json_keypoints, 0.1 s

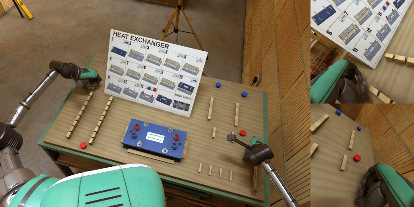R 505 -382 26, -1 0 -100, 93 -36 0, 3, tips 17 32 107, 18 57 109, 7 44 74, -10 41 66, -21 39 60. L 631 352 49, 0 1 -100, -85 53 0, 2, tips 18 -33 106, 18 -57 108, 6 -43 73, -10 -40 64, -21 -40 58. Base. Camera 14 -89 907, 58 13 -81, 26 -96 4
{"right": {"points": [505.8, -381.5, 145.6, 494.2, -377.6, 25.6, 515.9, -385.9, 25.5], "thumb": [17.5, 32.4, 106.8], "index": [18.3, 57.5, 108.7], "middle": [6.6, 43.8, 73.8], "ring": [-9.6, 40.5, 65.6], "little": [-21.0, 38.9, 59.6]}, "left": {"points": [631.3, 351.0, 168.6, 621.9, 358.0, 48.7, 640.7, 346.3, 48.6], "thumb": [17.7, -33.2, 106.0], "index": [18.4, -57.3, 108.0], "middle": [6.1, -43.4, 72.6], "ring": [-9.5, -40.4, 64.3], "little": [-21.2, -39.5, 58.0]}, "base": [0.0, 0.0, 0.000]}

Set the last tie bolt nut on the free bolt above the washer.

{"right": {"points": [502.8, -373.0, 170.2, 492.6, -370.0, 50.2, 511.5, -376.6, 50.1], "thumb": [17.5, 37.3, 103.8], "index": [19.2, 52.5, 104.7], "middle": [6.6, 43.8, 70.8], "ring": [-9.6, 40.5, 62.6], "little": [-21.0, 38.9, 57.6]}, "left": {"points": [621.5, 328.9, 218.2, 613.2, 334.0, 98.2, 630.6, 324.2, 98.2], "thumb": [17.7, -39.2, 104.0], "index": [19.4, -50.3, 105.0], "middle": [6.1, -43.4, 69.6], "ring": [-9.5, -40.4, 61.3], "little": [-20.1, -39.5, 56.1]}, "base": [0.0, -0.1, 0.000]}
